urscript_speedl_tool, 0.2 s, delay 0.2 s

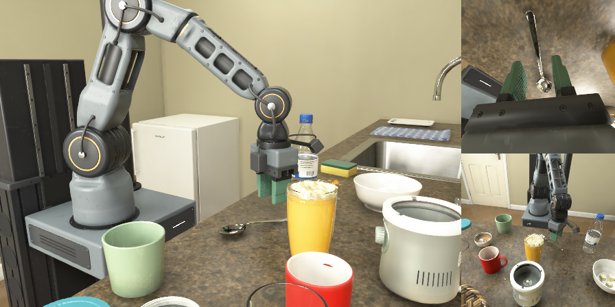R 86 266 731, 1 100 0, 51 -1 -86, 39. Camera 336, 0 24 97, 100 1 0

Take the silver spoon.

speedl(in_tool([-0.004, 0.000, 0.078, 0.00, 0.00, 0.00]), a=5)
rq_move(179)
